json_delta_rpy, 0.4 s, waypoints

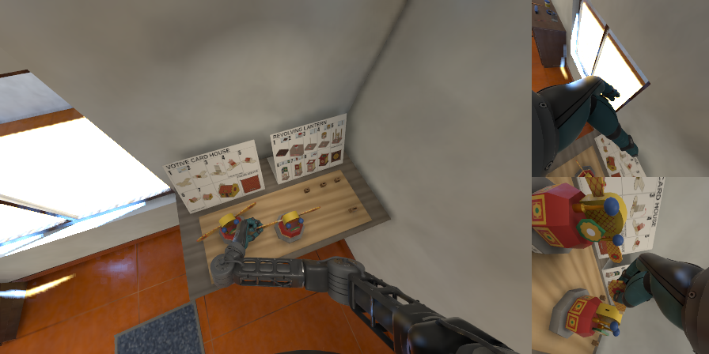R 364 -3 195, 17 -79 -60, 98 21 -1, 0, tips 15 39 124, 23 53 126, 6 54 125, -10 42 56. L 406 346 780, 77 -34 -54, -20 -93 31, 96, tips 15 12 123, 21 -106 124, 4 -106 125, -13 -107 122. Base. Head -9 63. Camera 222 -9 928, 45 -7 -89, -15 -99 0

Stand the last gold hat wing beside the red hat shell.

{"right": {"position": {"x": 2.0, "y": -0.7, "z": -43.4}, "rotation": {"roll": -1.3, "pitch": -0.5, "yaw": -0.3}, "thumb": {"thumb_x": 1.1, "thumb_y": 11.1, "thumb_z": -3.9}, "index": {"index_x": -0.6, "index_y": -5.6, "index_z": -2.5}, "middle": {"middle_x": -0.2, "middle_y": -5.2, "middle_z": -2.4}, "ring": {"ring_x": 0.0, "ring_y": 1.0, "ring_z": 0.0}}, "left": {"position": {"x": 0.0, "y": -0.7, "z": -0.3}, "rotation": {"roll": -0.1, "pitch": 0.0, "yaw": -0.1}}, "base": {"forward": -0.1, "left": 0.2, "turn_left": 0.0}, "head": {"pan": 0.1, "tilt": -0.1}}
